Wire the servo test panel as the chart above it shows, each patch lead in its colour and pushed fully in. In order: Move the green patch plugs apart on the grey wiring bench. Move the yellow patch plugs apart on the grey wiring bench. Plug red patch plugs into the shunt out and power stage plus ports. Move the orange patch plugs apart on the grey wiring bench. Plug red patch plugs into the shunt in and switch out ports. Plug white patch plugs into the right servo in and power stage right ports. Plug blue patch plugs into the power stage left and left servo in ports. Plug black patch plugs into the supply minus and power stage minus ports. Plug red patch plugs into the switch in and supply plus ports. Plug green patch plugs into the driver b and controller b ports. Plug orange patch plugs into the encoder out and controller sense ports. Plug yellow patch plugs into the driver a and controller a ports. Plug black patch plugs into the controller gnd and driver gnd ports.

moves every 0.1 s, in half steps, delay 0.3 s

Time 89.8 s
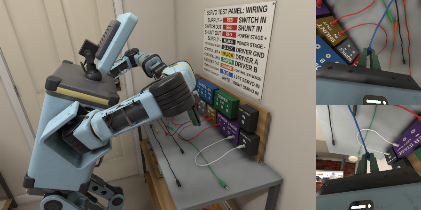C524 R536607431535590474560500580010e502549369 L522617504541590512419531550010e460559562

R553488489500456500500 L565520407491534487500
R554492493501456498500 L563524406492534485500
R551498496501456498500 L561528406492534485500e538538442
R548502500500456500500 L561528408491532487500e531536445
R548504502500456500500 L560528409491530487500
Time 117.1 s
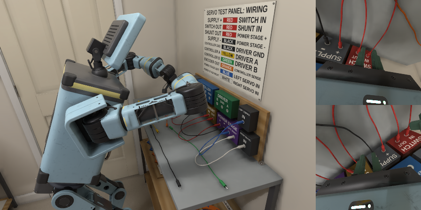C524 R541627502540585534497464593020e523568407 L526627543539590521452500588020e447565582

R466490387489532506500e487474435 L441492446499462502500
R474496384489534506500e486484433 L448498444498460504500
R483500379489536506500e483490429 L457500444498460504500
R492504379489538506500e481496428 L466500444499458502500
R496506378488538508500e478502425 L468506444499456502500
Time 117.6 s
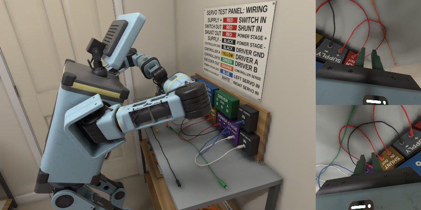C524 R531624472543589515526472592020e520562389 L509624528529590533425500566020e453559574

R499508377488538508500e475508423 L469508445499456502500
R503508379489538506500e470510424 L473508447501458503500
R510512382489538506500 L481510448501458503500
R518516384488538508500 L489516450499456502500
R531520389488538508500 L503520453498458499500
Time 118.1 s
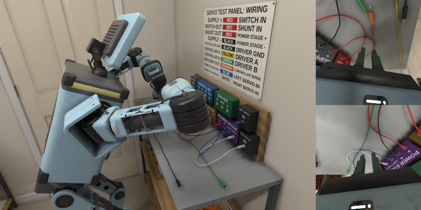C524 R530626440539592492557482580020e513563368 L501625514514590542405500532020e463557560

R540524393487538505500 L513524455500458500500
R546528396487538505500e474522456 L519528456499456502500
R547528398489536506500e475518463 L523528458499458502500
R543524407491532505500e478516471 L521526461500462500500
R538522418492530503500 L517524466500466500500
